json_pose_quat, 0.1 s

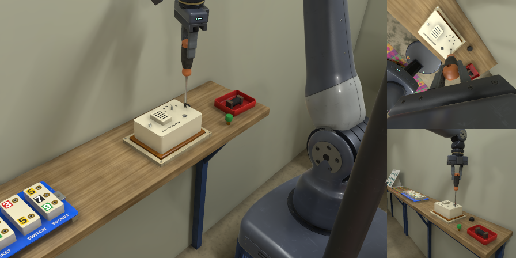R 542 3 254, 1 1 -100, 95 -31 1, 31. Base. Camera -242 671 720, 61 -55 -57, -64 -76 4
{"arm": {"position": [0.542, 0.003, 0.254], "rotation": [0.000, 0.810, 0.586, 0.007], "gripper": 0.031}, "base": [0.000, 0.000, 0.000]}

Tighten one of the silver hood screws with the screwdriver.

{"arm": {"position": [0.541, 0.003, 0.249], "rotation": [-0.004, 0.930, 0.368, 0.004], "gripper": 0.022}}
